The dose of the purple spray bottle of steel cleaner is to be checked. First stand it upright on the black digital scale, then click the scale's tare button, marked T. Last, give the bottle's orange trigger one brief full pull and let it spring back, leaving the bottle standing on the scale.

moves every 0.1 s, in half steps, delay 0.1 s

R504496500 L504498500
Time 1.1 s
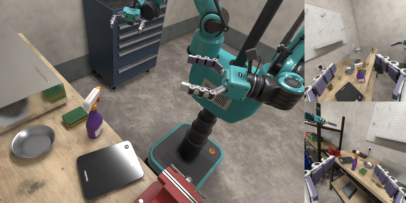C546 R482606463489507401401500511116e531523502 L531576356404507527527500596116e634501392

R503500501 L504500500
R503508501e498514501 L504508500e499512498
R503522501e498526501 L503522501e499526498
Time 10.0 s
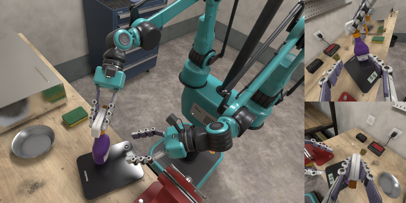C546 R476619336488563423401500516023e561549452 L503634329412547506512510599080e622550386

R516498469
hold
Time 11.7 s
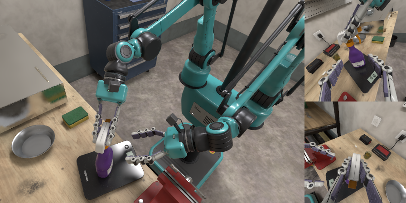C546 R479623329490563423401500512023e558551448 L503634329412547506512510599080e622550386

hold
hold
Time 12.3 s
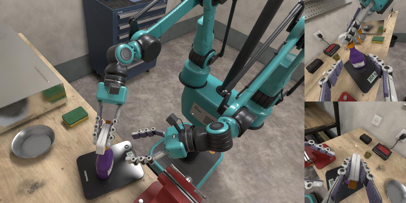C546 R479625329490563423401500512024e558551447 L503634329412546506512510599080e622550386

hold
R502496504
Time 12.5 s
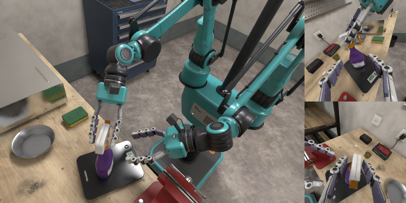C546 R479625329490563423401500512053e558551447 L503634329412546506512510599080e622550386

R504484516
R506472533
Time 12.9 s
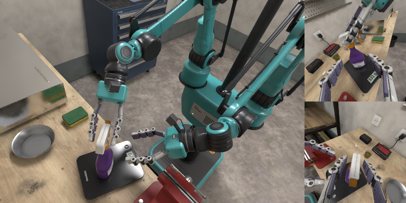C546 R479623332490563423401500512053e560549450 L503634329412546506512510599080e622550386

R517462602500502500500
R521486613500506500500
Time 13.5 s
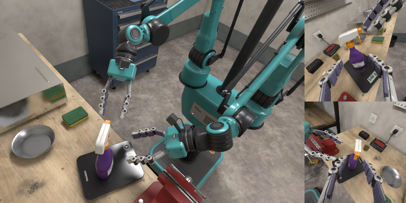C546 R484622353487562423401500517053e571545462 L503634329412546506512510599080e622550386

R551618520500518500500
R552618513500518500500
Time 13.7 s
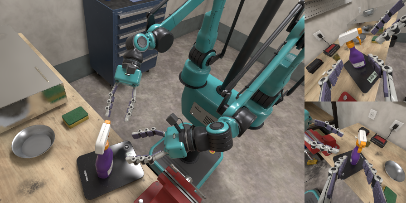C546 R488631357483562423402500522053e572545463 L503634329412547506512510599080e622550386

R549610508500516500500
R545600508502514499500
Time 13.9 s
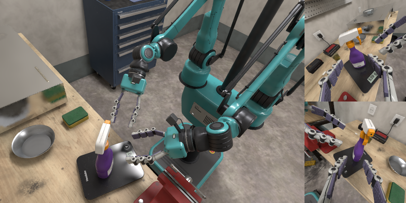C546 R492641358479561424404500527053e570545461 L503634329412547506512510599080e622550386

R535580506502512499500
R528560506502508499500
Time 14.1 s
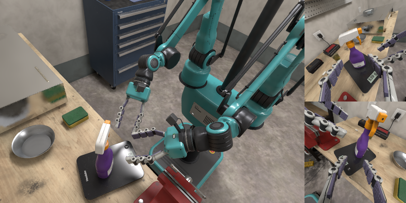C546 R495650358475561425405500531053e568546457 L503634329412547506512510599080e622550386

R518534504
hold
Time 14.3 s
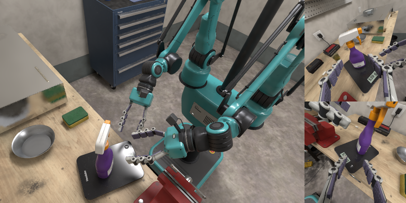C546 R498657359473561426406500534053e564548453 L503634329412547506512510599080e622550386

hold
hold
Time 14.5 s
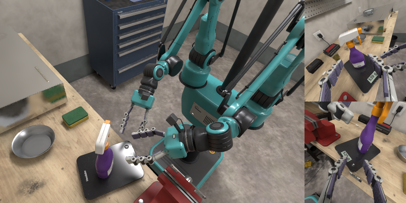C546 R499658359473561426406500534053e564548453 L503634329412547506512510599080e622550386

hold
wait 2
R500498500
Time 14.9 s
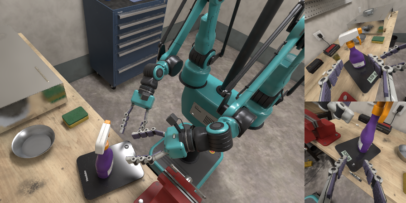C546 R499658359473562426406500534053e564548453 L503634329412546506512510599080e622550386

hold
hold
hold
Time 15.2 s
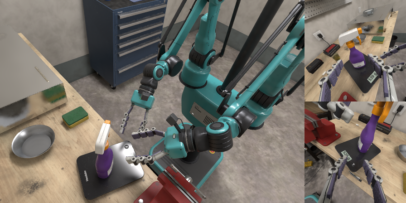C546 R499658359473562426406500534053e564548453 L503634329412546506512510599080e622550386

R503496501
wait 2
R499510494500500500460
R496524488500500500460
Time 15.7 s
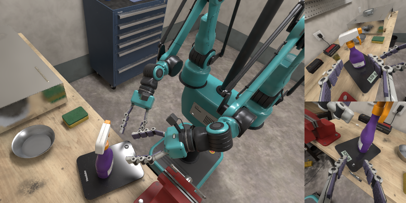C546 R499658359473562426406500534053e564548453 L503634329412546506512510599080e622550386

R492536481500502500460
R493540479
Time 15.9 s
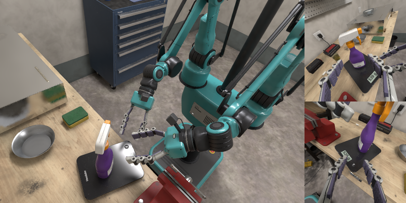C546 R499660358473562426406500534052e562549451 L503634329412546506512510599080e622550386

R494540480500500500461
R497538486
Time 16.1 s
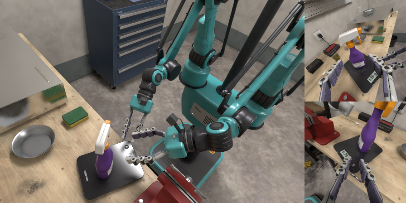C546 R498663356472562426406500535015e559550447 L503634329412547506512510599080e622550386

R498532492
R498528496
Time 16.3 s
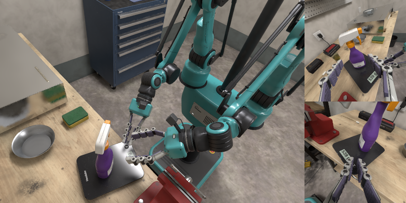C546 R497667355473561426406500535011e556553444 L503634329412547506512510599080e622550386

R500524500
R500520500
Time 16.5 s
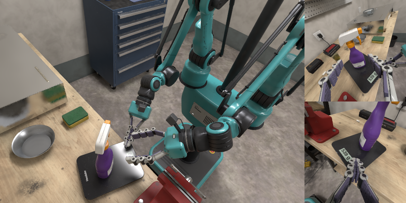C546 R497669354473561426406500535000e554554442 L503634329412547506512510599080e622550386

R501512502
R501506502
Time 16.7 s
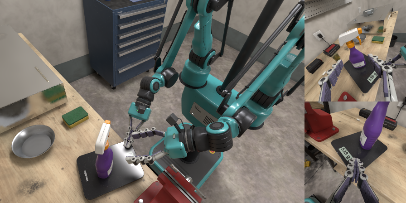C546 R497672354473561426406500535000e553555440 L503634329412547506512510599080e622550386

hold
hold
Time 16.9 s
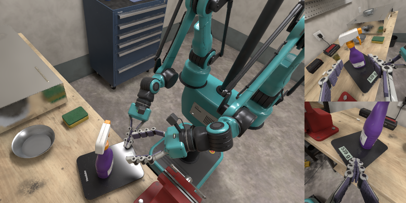C546 R497672354473561426406500535000e552556440 L503634329412546506512510599080e622550386

hold
R501486502 L488502504
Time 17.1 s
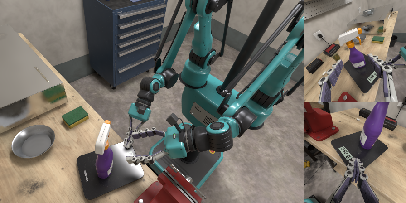C546 R497672354473561426406500535000e552556440 L503634329412546506512510599080e622550385

R503468505 L474508507
R509448522 L462512509
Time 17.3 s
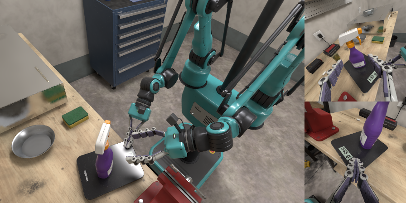C546 R497672354473561426406500535000e552556440 L503634329412546506512510599080e622550385

R521436543 L460510510
R533438571 L463508511
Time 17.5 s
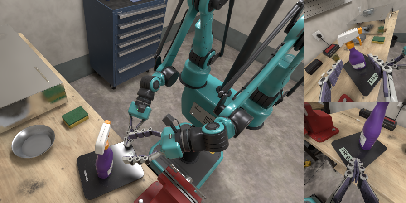C546 R497669355473562426406500534000e555553443 L499635329412547506512510599080e620551385

R542448589 L464508510
R542460593 L465506507
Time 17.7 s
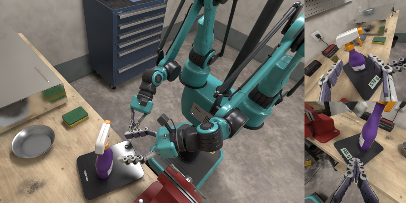C546 R499663360473562426406500535000e560550449 L496636330412546506512510599080e618552384

R539466588 L467504506
R533472571 L469500505
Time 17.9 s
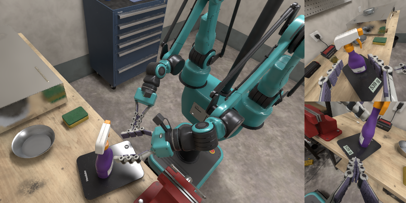C546 R503660367473562426406500534000e566547456 L493637331412546506512510599080e616553383

R525480552 L471498506
R517486532 L473496505
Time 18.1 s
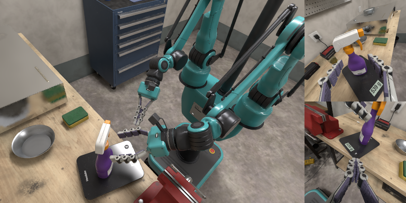C546 R505658374473562426406500535000e571545461 L490638331412547506512510599080e614554382

L473498505
L473498505
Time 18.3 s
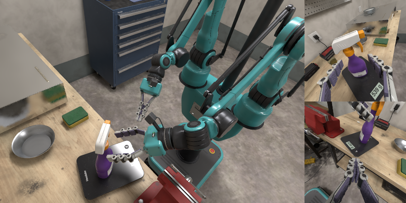C546 R507657377473562426406500535000e574544464 L488638331412547506512510599080e613555382

L473498505
L475496504
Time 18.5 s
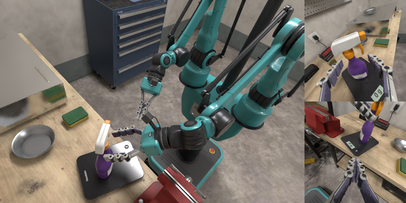C546 R507656378473562426406500535000e574544464 L485638332412547506512510599080e612555382

L478496505
L484496504
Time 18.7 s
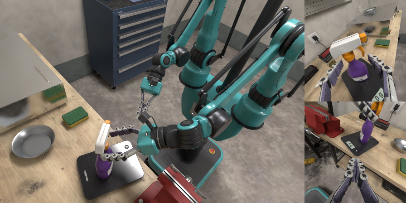C546 R507656378473562426406500535000e574544464 L483638332412547506512510599080e610556382

hold
hold
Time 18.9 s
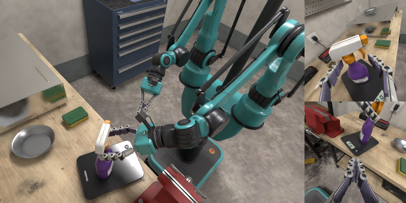C546 R507656378473562426406500535000e574544464 L481638332412547506512510599080e610556381

hold
hold
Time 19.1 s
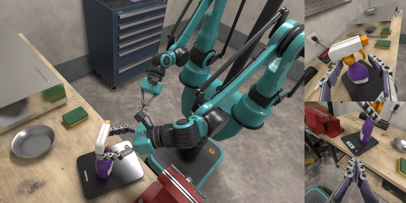C546 R507656378473562426406500535000e574544464 L481638332412547506512510599080e609557381

L503496501500500500460
L503496501500500500460
L503496501500500500460
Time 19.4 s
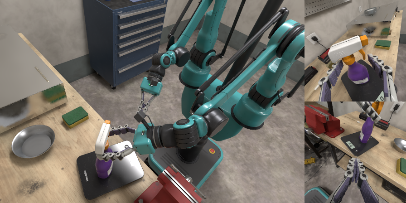C546 R507656378473562426406500535000e574544464 L481638332412547506512510599080e609557381

L503496501500500500460
hold
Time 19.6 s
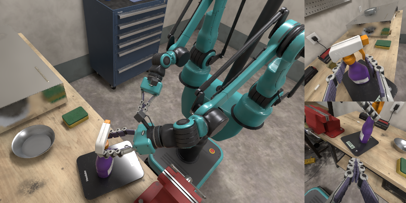C546 R507656378473562426406500535000e574544464 L481638332412547506512510599052e609557381

hold
hold
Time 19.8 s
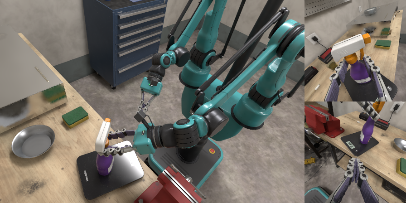C546 R507656378473562426406500535000e574544464 L481638332412547506512510599046e609557381

hold
R501498502500500500540 L501498502502500499538
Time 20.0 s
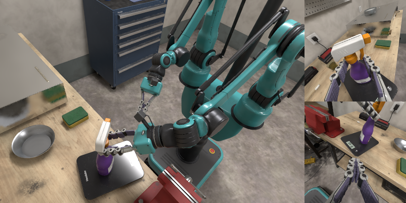C546 R507656378473562426406500535000e574544464 L481638332412547506512510599046e609557381

R501498502500500500540
R501498502500500500540
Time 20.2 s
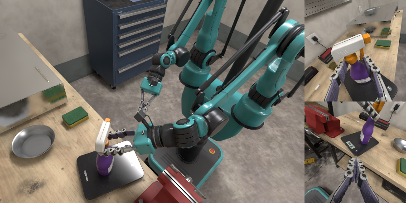C546 R507656378473562426406500535000e574544464 L481638332412547506512510599055e609557382

R503496501500500500540
R503496501500500500529
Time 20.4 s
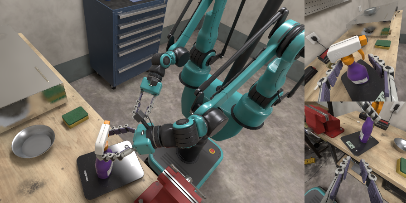C546 R507657378473562426406500535045e574544464 L481638332412547506512509599085e609557381

hold
hold
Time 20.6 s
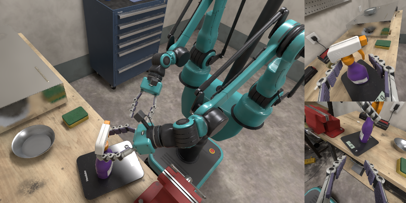C546 R507656378473562426406500535060e574544464 L481638332412547506512509599084e609557381

hold
L512496498
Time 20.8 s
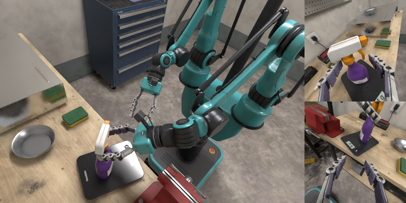C546 R507656378473562426406500535060e574544464 L481638332412547506512509599084e609557381

L532496497
L555494494
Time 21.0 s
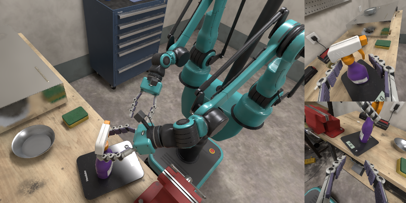C546 R507656378473562426406500535060e574544464 L481638332412547506512509599084e609557381

L572494491
L588484488
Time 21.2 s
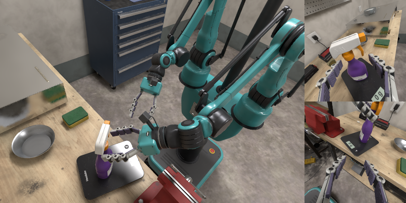C546 R507656378473562426406500535060e574544464 L486638332412547506512509599084e611556382

L602472487
L612460484
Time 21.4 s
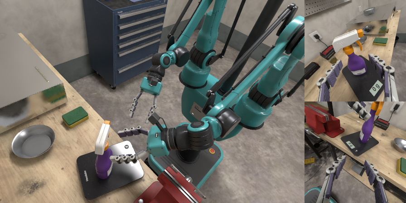C546 R507656378473562426406500535060e574544464 L493637331412547506512509599084e615554383

R503496501 L614452485
L602454487
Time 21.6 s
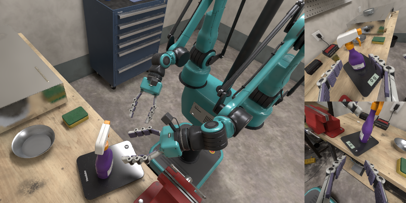C546 R507656378473562426406500534060e574544464 L502634330412547506512509599084e621551385

L583460490
L555472494
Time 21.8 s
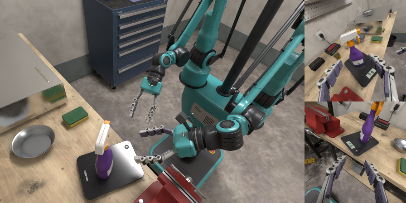C546 R507656378473562426406500535060e574544464 L510630329412547506512509599084e627548388

L530482498
hold
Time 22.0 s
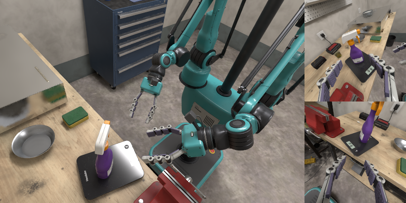C546 R507656378473562426406500535060e574544464 L515628328412547506512509599084e630547391

hold
hold
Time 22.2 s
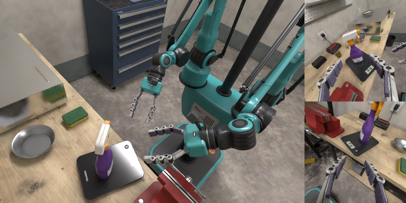C546 R507656378473562426406500535060e574544464 L516628328412547506512509599084e631547391

hold
hold
